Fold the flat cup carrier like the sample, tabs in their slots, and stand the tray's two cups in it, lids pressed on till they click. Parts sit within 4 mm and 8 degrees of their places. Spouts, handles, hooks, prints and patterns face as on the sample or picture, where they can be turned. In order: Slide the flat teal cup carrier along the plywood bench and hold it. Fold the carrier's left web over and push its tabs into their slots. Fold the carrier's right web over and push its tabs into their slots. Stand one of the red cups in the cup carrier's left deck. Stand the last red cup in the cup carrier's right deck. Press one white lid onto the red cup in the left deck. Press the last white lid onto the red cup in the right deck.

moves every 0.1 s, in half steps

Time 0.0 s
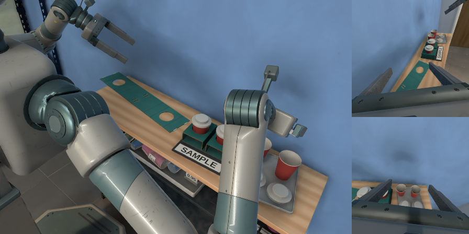C539 R576605388557555562573500432128e526636298 L461609487583556499493509401128e353623528

R496498499 L496498499
B496500500
B487500500
B473500500
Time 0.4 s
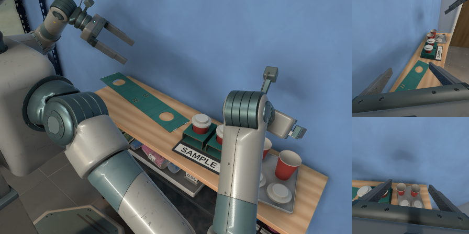C539 R575605386557555561573500432128e524636296 L460609485582557499493509401128e352623526

B459500500
B448500500
B440500500
B436500500
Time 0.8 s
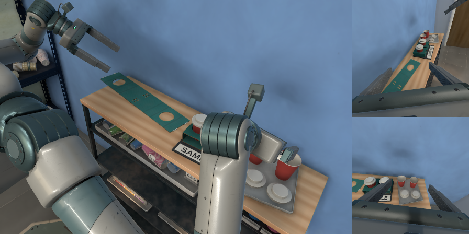C539 R562604366557555562573500432128e513636279 L447609465583556499493509401128e341623509

B435500500
B437500500
R499498502 B442500500
L499500502 B450500500
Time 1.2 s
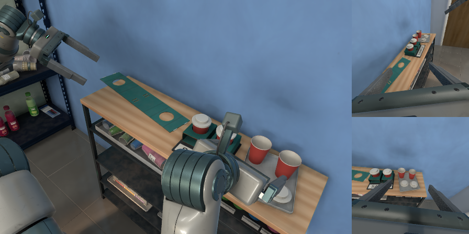C539 R548604345557555562573500432128e499636257 L433609444583556500493509401128e327623487

B461500500
B473500500
B487500500
hold
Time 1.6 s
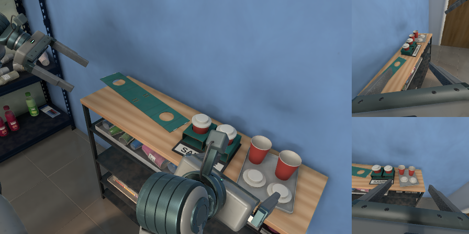C539 R543604337557554562573500432128e493636247 L428609435583556500493509401128e320623477

hold
hold
hold
hold
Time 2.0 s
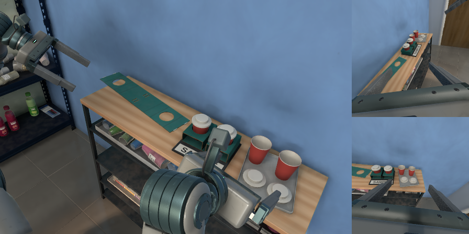C539 R543605338557555562573500432128e493636247 L429609436583556499493509401128e320623477

hold
hold
hold
hold
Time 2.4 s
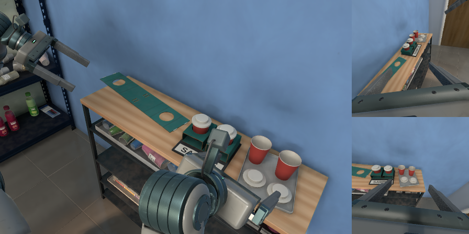C539 R543605337557555562573500432128e493636247 L429609436583556499493509401128e320623477

hold
R492500510502496501500 L492502499494504500500
R487504523506490500500 L487510499484508498492
R475514548514478503500 L478524500464516499500
R464520572519468505500 L467536502447522499491
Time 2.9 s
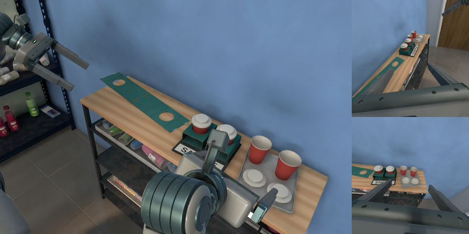C539 R542606340553554565576502435128e492637248 L428610436582556493490502401120e316626476

R453528596528458506500 L455546506426524502500
R446532614529450507500 L444554513412524507491
R440534623530446505500 L439556520401516514500
R439534627529444502500 L439556524398508521492
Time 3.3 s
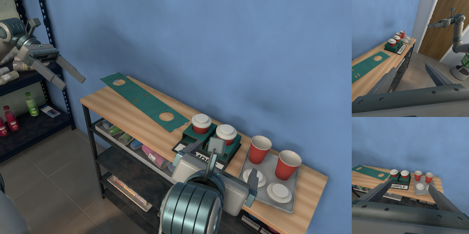C539 R535611356533545583589513457128e490646252 L420619437578548460478461411102e301638469

R439532627529446498500 L440556528398498527500
R440530625525448497500 L442554534399490534493
R440530625522450493500 L445552537400482537500
R440530623516452491500 L448550540401476541493
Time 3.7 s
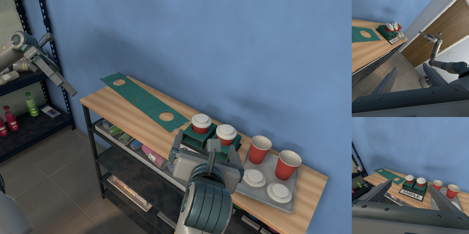C539 R526616376508533594598516486128e490653260 L412628442573532440491417445087e291646462

R442530624513454488500 L452548542403472542500
R443530622511456487500 L456548543403470542493
R443532622508456484500 L460546545403468540500
R446532621505458482500 L461546545403466540494e430516452
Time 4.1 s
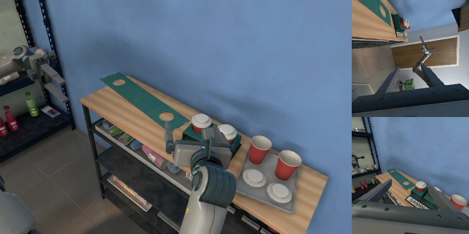C539 R517621395487526596599510511128e495655271 L405635449577516439516401495073e279650455

R447534621501462481500 L463542546404466538500
R448534619499464480500 L465542547404464534494
R448536619495466479500 L467540547402464531500
R451536618493468478500 L468540550400464526494
